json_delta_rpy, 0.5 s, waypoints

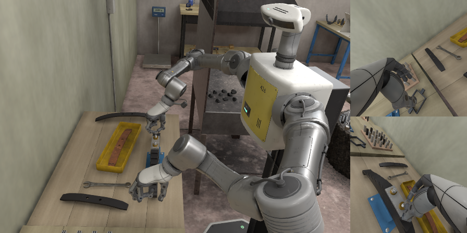R 460 -258 172, 0 0 -100, 96 28 0, 4, tips 17 37 122, 19 65 124, 7 48 70, -11 45 62. L 541 194 234, 0 0 -100, -98 18 0, 50, tips 13 -17 134, 26 -84 135, 7 -84 135, -11 -44 72. Base. Camera 624 850 939, -19 -83 -52, -98 19 5

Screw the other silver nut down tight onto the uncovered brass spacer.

{"right": {"position": {"x": -0.2, "y": 0.1, "z": -11.7}, "grip": 0.00, "thumb": {"thumb_x": -0.1, "thumb_y": 4.9, "thumb_z": -1.7}, "index": {"index_x": -0.2, "index_y": -3.7, "index_z": -2.2}, "middle": {"middle_x": 0.0, "middle_y": 0.0, "middle_z": -0.1}, "ring": {"ring_x": 0.0, "ring_y": -0.8, "ring_z": 0.7}}, "left": {"position": {"x": 0.0, "y": 0.1, "z": -0.1}, "thumb": {"thumb_x": -0.6, "thumb_y": 0.6, "thumb_z": 0.1}, "index": {"index_x": 0.2, "index_y": -0.7, "index_z": 0.0}, "middle": {"middle_x": -0.1, "middle_y": -0.7, "middle_z": 0.0}, "ring": {"ring_x": 0.0, "ring_y": 0.0, "ring_z": -0.1}}}
